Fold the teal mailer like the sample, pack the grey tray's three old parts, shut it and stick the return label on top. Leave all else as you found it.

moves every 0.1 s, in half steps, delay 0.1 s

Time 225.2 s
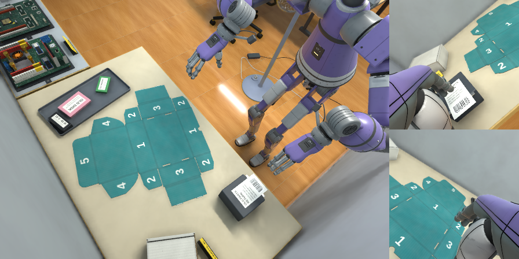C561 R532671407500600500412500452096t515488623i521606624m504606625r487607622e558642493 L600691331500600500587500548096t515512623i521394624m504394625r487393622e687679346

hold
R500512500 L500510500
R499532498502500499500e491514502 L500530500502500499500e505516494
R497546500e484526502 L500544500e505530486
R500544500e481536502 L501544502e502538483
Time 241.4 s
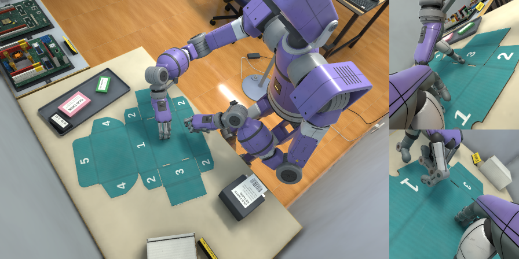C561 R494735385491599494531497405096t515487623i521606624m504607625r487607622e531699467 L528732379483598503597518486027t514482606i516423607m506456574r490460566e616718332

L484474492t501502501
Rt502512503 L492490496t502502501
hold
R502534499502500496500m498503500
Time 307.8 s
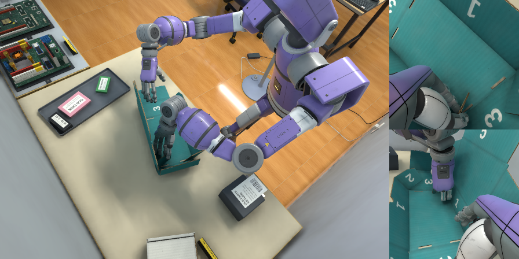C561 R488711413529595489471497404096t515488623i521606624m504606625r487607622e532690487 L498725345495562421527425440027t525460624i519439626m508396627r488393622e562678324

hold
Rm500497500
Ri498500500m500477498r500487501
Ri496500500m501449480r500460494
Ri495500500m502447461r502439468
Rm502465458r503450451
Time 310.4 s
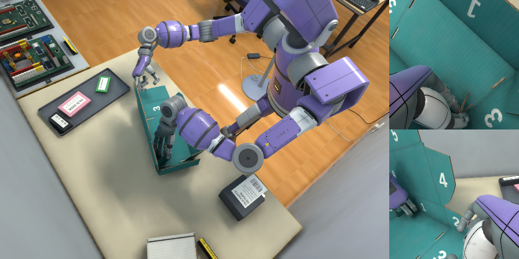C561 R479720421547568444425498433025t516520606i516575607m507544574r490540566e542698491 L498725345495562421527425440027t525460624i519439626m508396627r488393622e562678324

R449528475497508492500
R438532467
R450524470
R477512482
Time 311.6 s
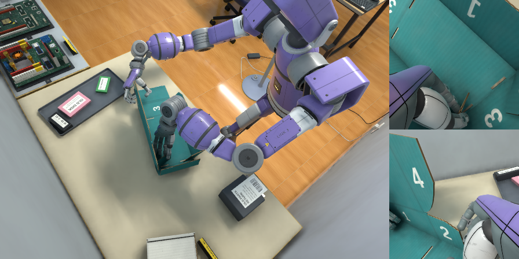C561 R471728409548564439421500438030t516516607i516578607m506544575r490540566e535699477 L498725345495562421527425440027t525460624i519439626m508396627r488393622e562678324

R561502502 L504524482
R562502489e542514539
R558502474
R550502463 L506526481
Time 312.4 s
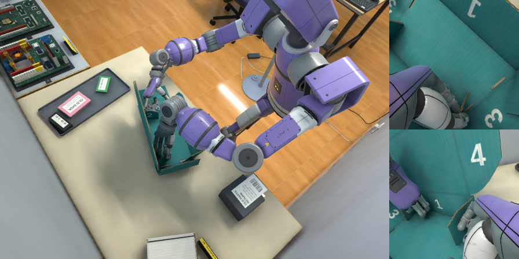C561 R492728399547564439421500439030t516516607i516578607m506544574r490540566e548706486 L498725345495561421527425440027t525460624i519439626m509396627r488393622e562678324

R508500484
R514494519
R527478550
R541462562501498502500
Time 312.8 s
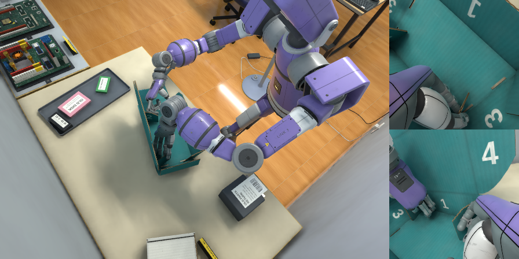C561 R496727398547564439421500439029t516516607i516577607m506544575r490540566e549707486 L498725345495562421527425440027t525460624i519439626m509396627r488393622e562678324

R550466557508496507500
R555480547512492513500i500501500
R556494535517490520500
R556504528520488523500
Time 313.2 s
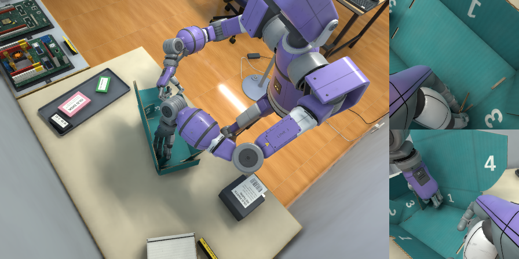C561 R507721411544571445423498436030t516516607i516577607m506544575r490540566e557702500 L498725345495561421527425440027t525460624i519439626m509396627r488393622e562678324

R544528515518486521500
R522548503516484521500
R489552488516480521500
R460540477514478522500
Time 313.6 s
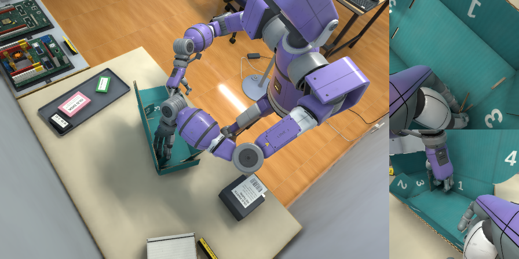C561 R514728414536584459431494428030t516516607i516578607m506544575r490540566e562699507 L498725345495561421527425440027t525460624i519439626m508396627r488393622e562678324

R447506472511476522500
R448478471509472518500
R458466464506468518500
R471470457506468518500t499500500
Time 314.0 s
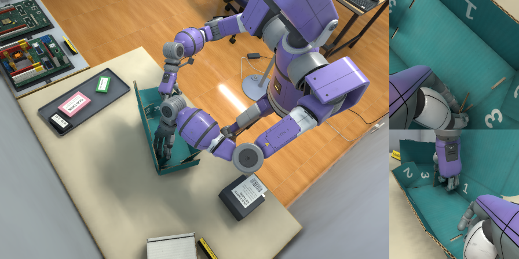C561 R504728409529592472448491415030t516516607i516578607m506544575r490540566e552700499 L498725345495561421527425440027t525460624i519439626m509396627r488393622e562678324

R483474448504470519500
R493478440504470519500
R506488441503470518500
R516494438502468519500t501501499
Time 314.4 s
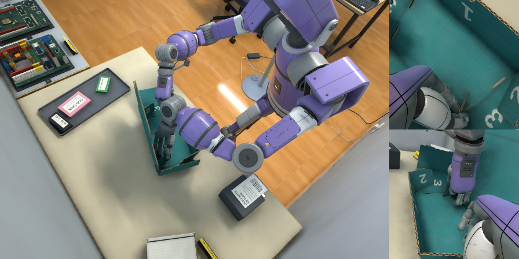C561 R501723399521596481470488405031t515515607i516578607m506544575r490540566e541699488 L498725345495561421527425440027t525460624i519439626m509396627r488393622e562678324

R527502445499468518500
R533506453497468520500
R530510467496468518500t501501500
R521506482498468517500
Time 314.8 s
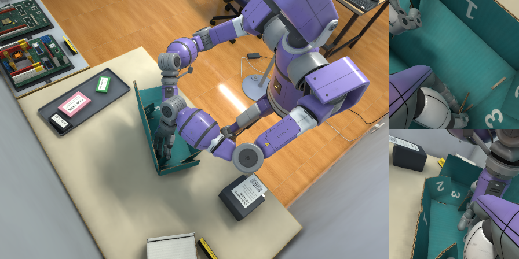C561 R507724389511598484495485401029t516516607i516578607m506544575r490540566e538700480 L498725345495561421527425440027t525460624i519439626m509396627r488393622e562678324

R497490500497474512500
R474476515496482508500
R460468523498484507500
R458468527499484506500t500499500
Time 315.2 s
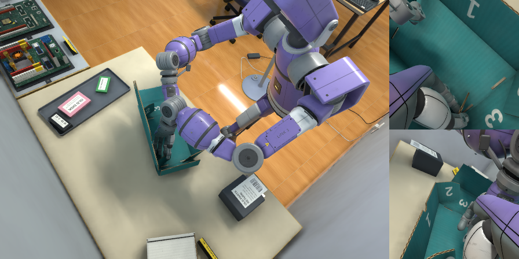C561 R506720390505598483515483403029t516517607i516578607m506544575r490540566e536698479 L498725345495561421527425440027t525460624i519439626m509396627r488393622e562678324

R453478545500490503500
R446490565500494500500
R443494575500496500500
R445496573500496500500
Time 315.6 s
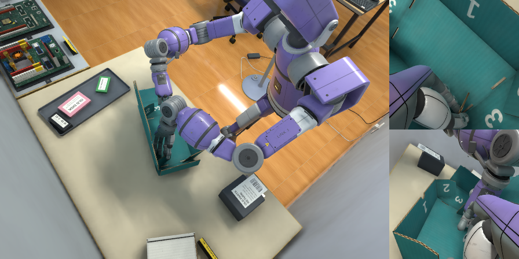C561 R496716402504598483522482404030t516516607i516578607m506544575r490540566e533693483 L498725345495561421527425440027t525460624i519439626m509396627r488393622e562678324

R447510572
R449526573
R454540572
R454542572502502499500
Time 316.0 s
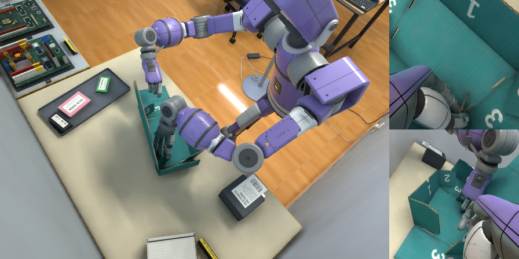C561 R486719418504598482524482405030t516516607i516578607m506544575r490540566e533690488 L498725345495562421527425440027t525460624i519439626m509396627r488393622e562678324

R454544569
R458540564
R473526540
hold
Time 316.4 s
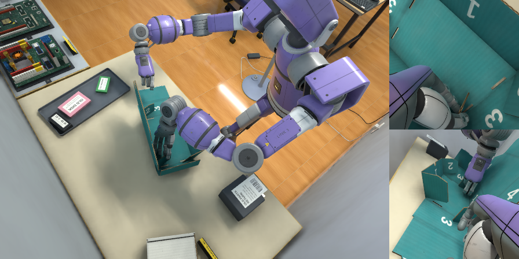C561 R477727432505598482523482404030t516516607i516578607m506544575r490540566e533689490 L498725345495561421527425440027t525460624i519439626m509397627r488393622e562678324

R496504498
hold
hold
R498536491500502500500
R500566487
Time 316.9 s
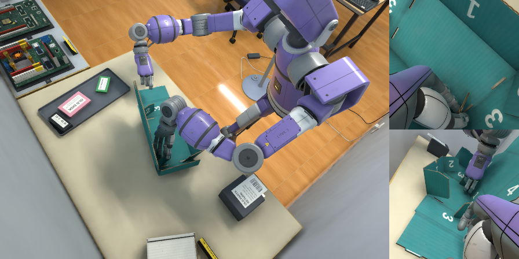C561 R477727433504598483523482404030t516516607i516578607m506544575r490540566e533688490 L498725345495561421527425440027t525460624i519439626m509397627r488393622e562678324

R503564488
R500540490
R500520493
hold
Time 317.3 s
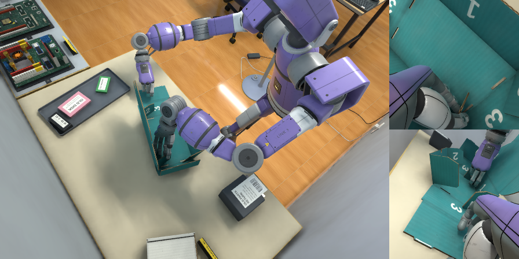C561 R477739431504598482522482404030t516516607i516578607m506544575r490540566e534692487 L498725345495561421527425440027t525460624i519439626m509397627r488393622e562678324

Rt499500500
hold
hold
R502508489
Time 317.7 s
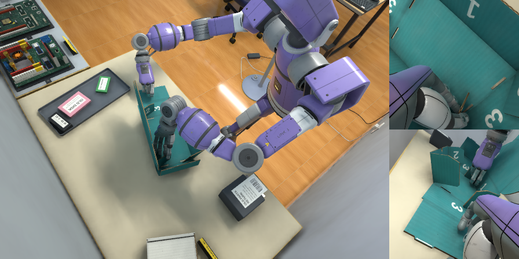C561 R477739431504598483522483404030t516516607i516578607m506544575r490540566e534692487 L498725345495561421527425440027t525460624i519439626m508396627r488393622e562678324

R503508480
R505508476
R505508476
R504506485
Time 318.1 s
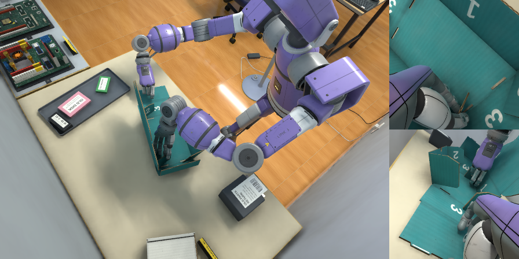C561 R478739429503599483522483404031t515515607i516578607m506544575r490540566e534693486 L498725345495561421527425440027t525460624i519439626m509397627r488393622e562678324

R502504489
hold
Rt501503499
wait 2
R502502489t501503499
R502500489
R502496489t501504499
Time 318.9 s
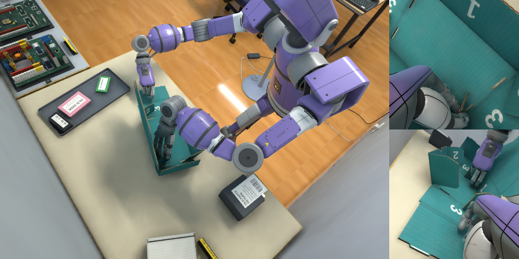C561 R478738429504599483522483404031t516515607i516578607m506544575r490540566e534693486 L498725345495561421527425440027t525460624i519439626m509397627r488393622e562678324

R502494489 L506524481
R502492489497500500500
R500490490 L506524481
R500484490496500498500t500505498
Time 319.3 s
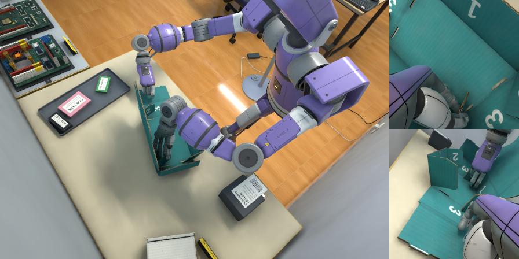C561 R478737428504598482522482404031t517515608i516578607m506544575r490540566e534693487 L498725345495561421527425440027t525460624i519439626m509397627r488393622e562678324

R500476487496500498500
R504466482494500499500 L506526481
R505458476493500498500t499504497
R508456467492498496500
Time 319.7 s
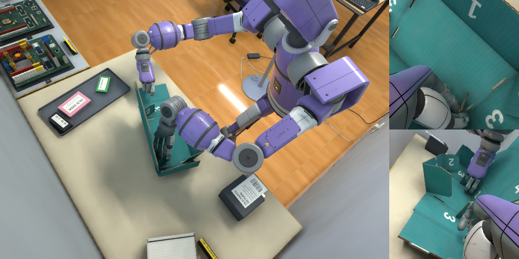C561 R479731427504598479521479405030t517516607i516578607m506544575r490540566e534692488 L498725344495561421527425440027t525460624i519439626m509397627r488393622e562678324

R511456457489498496500
R515464446488498497500
R513474453t498501499 L506526481
R497490502502496499500
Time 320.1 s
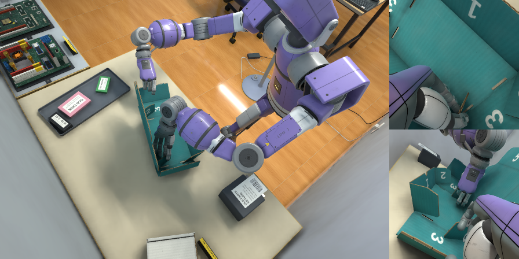C561 R481722420506596473522472406026t517520605i516578607m506544575r490540566e534692487 L498725344495561421527425440027t525460624i519439626m509397627r488393622e562678324

R479500553507494500500t499498500e490476517
R479500553506494501500t501497501
Rt501497501
hold
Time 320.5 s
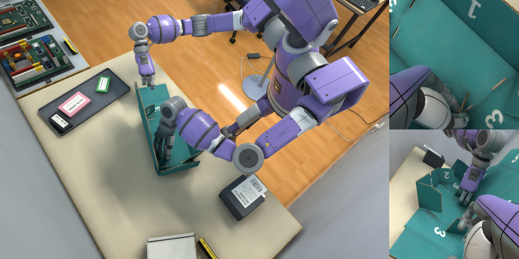C561 R479721427507597476525475406028t516518606i516578607m506544575r490540566e532689489 L498725344495561421527425440027t525460624i519439626m509397627r488393622e562678324

hold
R498502497t500499500
hold
Rt501498504i500503506m500500504r500500501
Rt503491512i500512514m499502520r500498513
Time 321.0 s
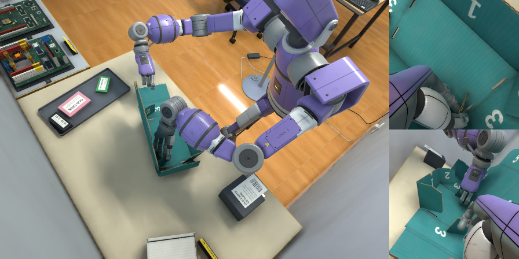C561 R479721427506597476525475406030t516516607i516578608m506544575r490540566e532688489 L498725344495561421527425440027t525460624i519439626m509397627r488393622e562678324

Rt500482516i502521516m498522541r499507537
Rt497476512i504522509m498555544r497544553
Rt499482505i505513503m499553528r498561541
Rt499490500i503505500m500539508r499551516
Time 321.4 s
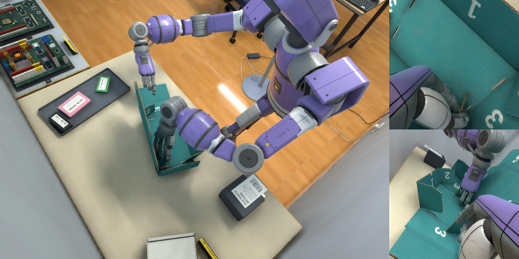C561 R479721427506597476525475406082t516494624i519603624m504579623r489563617e532688489 L498725344495561421527425440027t525460624i519439626m509397627r488393622e562678324

Rt500496499m500517500r500529500
Rr500513498
Rt499502501i500497501m500497500r500500499
R499504498t499508501i500492501m500489500r500490499
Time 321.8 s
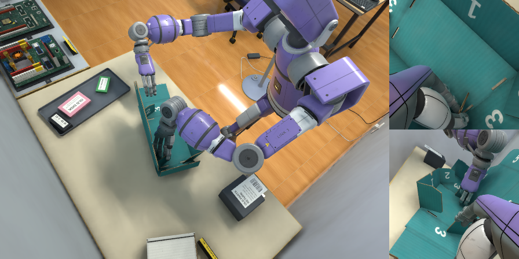C561 R479721427507597476525475406096t516488623i521605624m504606626r488605622e532688489 L498725344495561421527425440027t525460624i519439626m509397627r488393622e562678324

R500504500t500511501i500489501m500489500
R501504502499500498500t500513501i501488500m500489500r500489500
R501506502i501490500m500495500r500495500
R501506502499500498500i500496500m500495500r500495500
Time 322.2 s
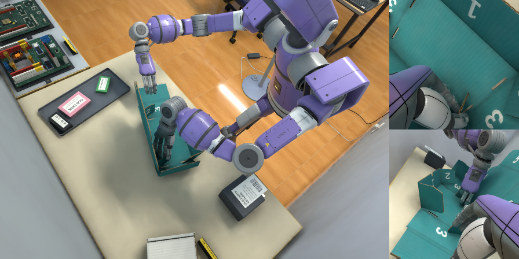C561 R480722428507597476525475407075t515502627i521591626m504592626r488591622e533689489 L498725344495561421527425440027t525460624i519439626m509397627r488393622e562678324

R501506502497500500500t500503498i500497500m500496500r500497500
R501506502t500499500i500497500m500497500
R501506502t501516500i500487499m500493499
R501504502499498498500t500502500i500499500m500499500
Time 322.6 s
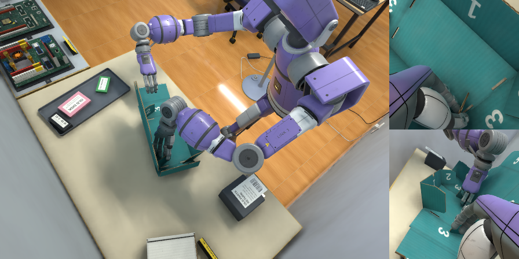C561 R481723429507596474525473407067t515505625i521586626m504587626r488588622e534689490 L498725344495561421527425440027t525460624i519439626m509397627r488393622e562678324

R501510502t500512499i500496500m500496500
R500536497496500498500t499494499i500506500m500502500
R499558496493500498500i500504500
R498546494
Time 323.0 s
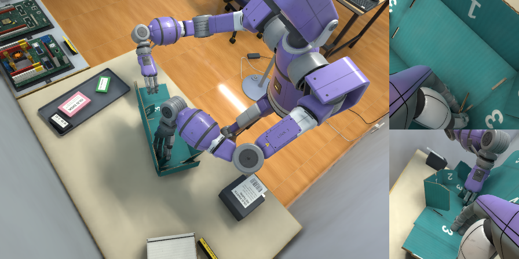C561 R482727429508596472526471408058t515512624i521583625m504585625r488588622e535691490 L498725344495561421527425440027t525460624i519439626m509397627r488393622e562678324

Rm500501500
hold
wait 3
R496500498
hold
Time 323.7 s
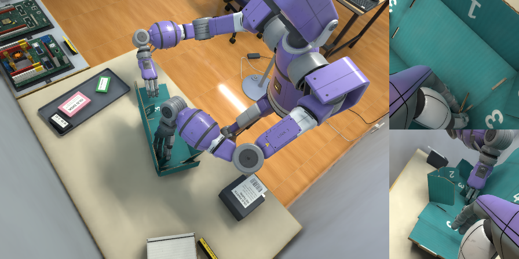C561 R482731429508595471526469408064t515507624i521586626m504586625r488588622e535693489 L498725344495561421527425440027t525460624i519439626m509397627r488393622e562678324

hold
hold
R502502483497500500500t500498500i500502500m500502500r500501500
R507500470496500498500
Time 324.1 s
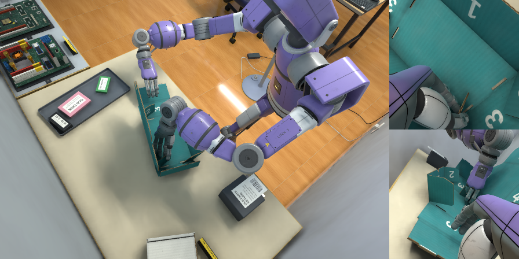C561 R481731429508595470526469408064t515507624i521586626m504586625r488588622e535692489 L498725344495561421527425440027t525460624i519439626m509397627r488393622e562678324

R508488464
R508480464499500498500
R508492461496500498500t501501500
R511510454493500498500
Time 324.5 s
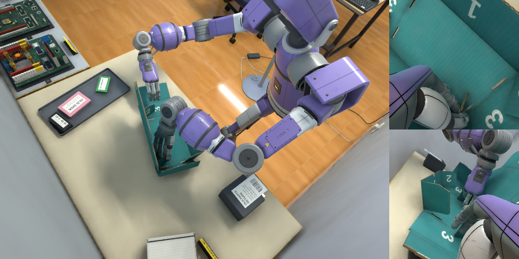C561 R484728422509594468525467409070t514503624i521588626m504588625r488589622e535694487 L498725344495561421527425440027t525460624i519439626m509397627r488393622e562678324

R515516446499500498500
R515510444507500502500t500503501
R509500456514502505500
R503494470519502506500r499501500
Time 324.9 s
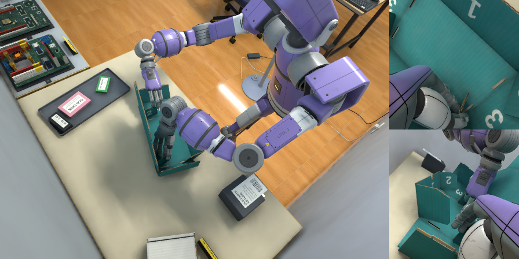C561 R487729412509595469526468409070t515504624i521588626m506590625r488588622e536696484 L498725344495561421527425440027t525460624i519439626m509397627r488393622e562678324

R498490481525502506500m497500500r499500500
R498488481525502506500t501510500i500497500m498497500r499497500 L506528481
R500486480524502505500t501519500i500492500m499496500
R502486479521500504500t501525499i499488500m500494500
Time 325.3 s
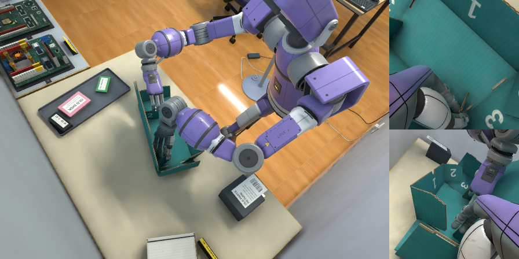C561 R488727409504599485527484405069t516503624i521586626m504588625r487586622e533694483 L498725344495561421527425440027t525460624i519439626m509397627r488393622e562678324

R503486478521500504500t500520499i500493500m500497500
R504486475522500506500t500513500i500501500m500501500
R506484465522500506500t500506500i500505500m500503500
R509478456519500506500t500503500i500506500m500503500
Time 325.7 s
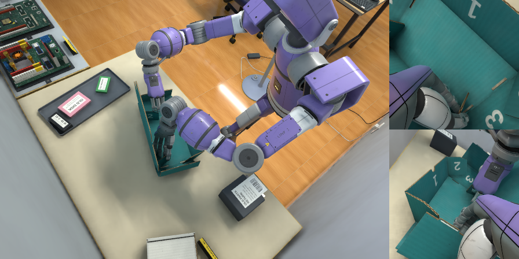C561 R489723407500600501526501404058t516509625i521579626m504585625r487583622e529691479 L498725344495561421527425440027t525460624i519439626m509397627r488393622e562678324

R511468452500500500500t499502500i500505500m500503500
R511464452480498493500t499503500i500504500
R511470457470498490500t499503500i500503500e505508496
R507480462471500492500t499502500i500503500r500505500
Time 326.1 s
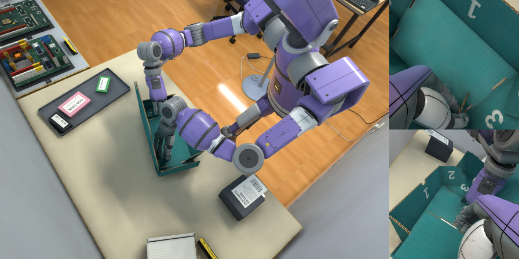C561 R492716398501600497527497404069t516503624i521586626m504588625r487584622e526689474 L498725344495561421527425440027t525460624i519439626m509397627r488393622e562678324

R504492475481500494500t499503500
R500502487492500496500
Rt499504500
Rt499505500
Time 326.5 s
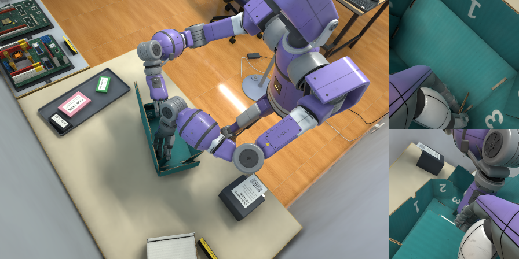C561 R493713394504599487527486405070t515503624i521588626m504588625r487588622e527691474 L498725344495561421527425440027t525460624i519439626m509397627r488393622e562678324

R494504499497500500500t499501500i500504499m500503500r500504500
R492486513484500495500t499494501i500509500m500509500r500509500
R491470534473500490500t499491501i500510500m500509500r500510500
R485472566473500490500t500492500i500506500
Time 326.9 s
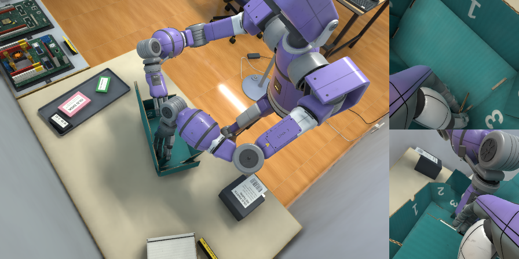C561 R493711396506598479526479406081t514499625i521595626m504594625r487595622e528691475 L498725344495562421527425440027t525460624i519439626m509397627r488393622e562678324

R483482588480502493500t501496500 L504526482
R485492574488514494500m500501500
R490498547494526492500t501501500
R495502526497532490500t500502500
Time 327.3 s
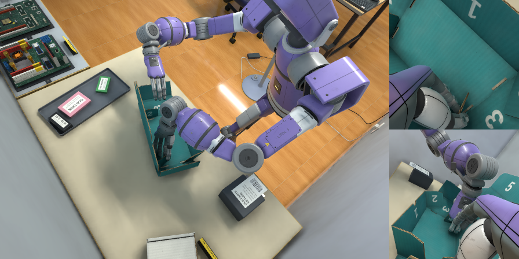C561 R490707411508594466519465408091t515493624i521598625m504598625r487599622e534692487 L498725344495561421527425440027t525460624i519439626m509397627r488393622e562678324

R496504521497534490500
R496504518497536490500
R497504520496536488500
R497504520498536487500
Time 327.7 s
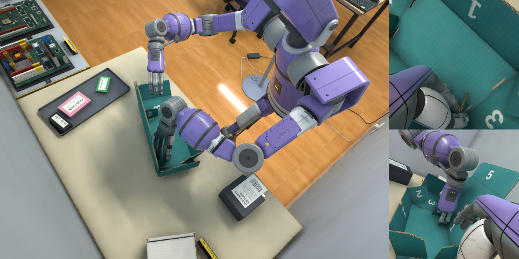C561 R490707416506592462492462408089t515495624i521598625m504598625r487599622e541693496 L498725344495561421527425440027t525460624i519439626m509397627r488393622e562678324

R496506518499536488500
R496506518497536490500
R497504520497536490500
R499504518497536490500
